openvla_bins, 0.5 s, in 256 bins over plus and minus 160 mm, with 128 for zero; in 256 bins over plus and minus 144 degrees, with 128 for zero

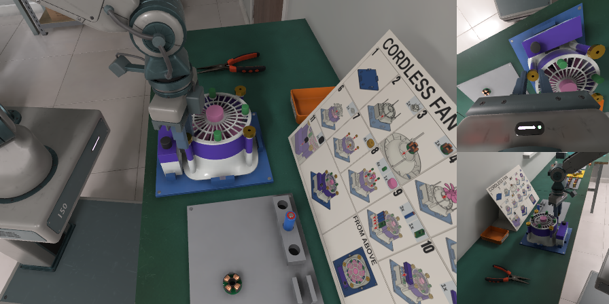R -82 -30 562, 4 62 78, 19 -77 61, 24. Camera 542, -5 -62 -78

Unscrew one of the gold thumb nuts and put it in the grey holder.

128 128 128 130 156 163 90
